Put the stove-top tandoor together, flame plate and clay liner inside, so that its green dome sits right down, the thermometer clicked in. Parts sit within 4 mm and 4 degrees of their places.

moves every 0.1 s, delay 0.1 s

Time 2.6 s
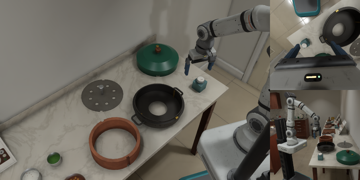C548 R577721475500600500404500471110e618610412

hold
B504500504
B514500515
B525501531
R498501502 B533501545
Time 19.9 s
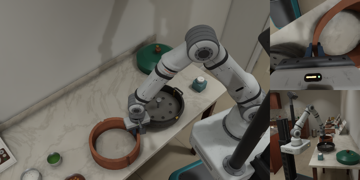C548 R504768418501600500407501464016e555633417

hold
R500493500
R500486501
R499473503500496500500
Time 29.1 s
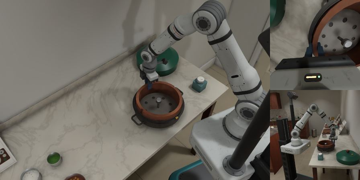C548 R519762487500600499547499412016e567632453

R501481501500501500540
R502470506500502500540
R503464514500504500537
R507473530500508500500
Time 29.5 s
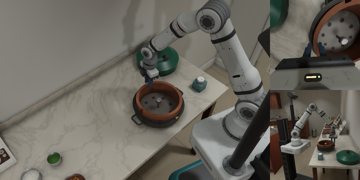C548 R519755488500600499546499411030e571629451

R511487544500512500500
R513496552500514500500
R514499553500514499500
R514500553501514499500
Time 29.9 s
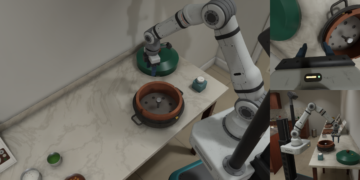C548 R523747505500600499531499405058e575629457

R513501553501514500500
R513500553500514500500
R514500553500514500500
R514501552501514500500
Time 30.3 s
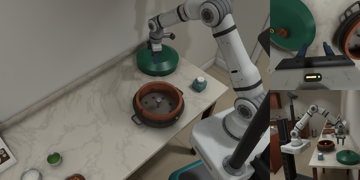C548 R529747528500600499511499401058e577636469

R513502550501513499500
R510503543501511499500
R508504535501508500500
R506503523500505500500
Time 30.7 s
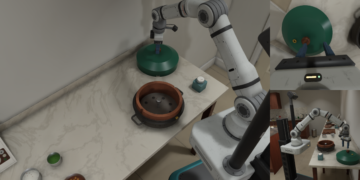C548 R534748550501600499491499400058e578646481

R504502513
R501502506501501500500
R501501502
R501501500
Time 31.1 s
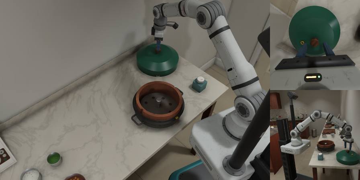C548 R536749557501600499486500401058e578650486

hold
hold
hold
hold
hold
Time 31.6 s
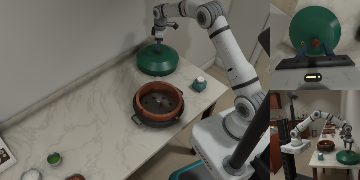C548 R536749557501600500486500401058e578650486

R499500501
R499500502
R499500501
hold
hold
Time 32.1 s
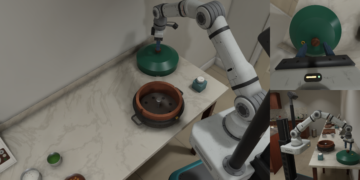C548 R535749557501600500486500401058e578651486

R499507500
R498515500
R498520500
R500519500500500500460
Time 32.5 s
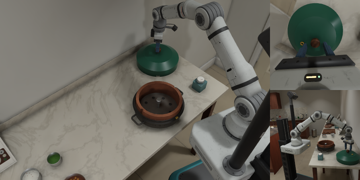C548 R535753557501600500486500401058e577653487

R501515500500500500460
R500509500500500500460
R500504500500500500460
R500501500500500500460
